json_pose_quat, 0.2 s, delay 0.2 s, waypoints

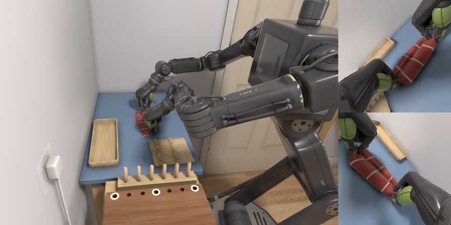R 513 -278 16, -1 -1 -100, 84 54 -1, 0, tips 14 35 126, 17 51 126, 6 44 66, -10 42 59, -22 41 53. L 461 -110 17, 0 1 -100, -100 -2 0, 0, tips 14 -40 126, 16 -54 126, 6 -44 64, -10 -41 57, -21 -41 52. Base. Camera 423 676 565, -3 -86 -50, -100 -1 7
{"right": {"position": [0.513, -0.278, 0.016], "rotation": [0.002, -0.480, -0.877, 0.006], "gripper": 0.000, "thumb": [0.014, 0.035, 0.126], "index": [0.017, 0.051, 0.126], "middle": [0.006, 0.044, 0.066], "ring": [-0.010, 0.042, 0.059], "little": [-0.022, 0.041, 0.053]}, "left": {"position": [0.461, -0.110, 0.017], "rotation": [0.004, -0.713, 0.701, 0.002], "gripper": 0.000, "thumb": [0.014, -0.040, 0.126], "index": [0.016, -0.054, 0.126], "middle": [0.006, -0.044, 0.064], "ring": [-0.010, -0.041, 0.057], "little": [-0.021, -0.041, 0.052]}, "base": [0.000, 0.000, 0.000]}

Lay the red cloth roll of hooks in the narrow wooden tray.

{"right": {"position": [0.515, -0.276, 0.016], "rotation": [0.001, -0.474, -0.881, 0.006], "thumb": [0.016, 0.050, 0.121], "index": [0.019, 0.039, 0.121], "middle": [0.006, 0.045, 0.064], "ring": [-0.010, 0.043, 0.056], "little": [-0.022, 0.042, 0.051]}, "left": {"position": [0.463, -0.110, 0.015], "thumb": [0.016, -0.057, 0.120], "index": [0.019, -0.037, 0.119], "middle": [0.006, -0.045, 0.063], "ring": [-0.010, -0.043, 0.056]}, "base": [0.000, 0.000, -0.001]}
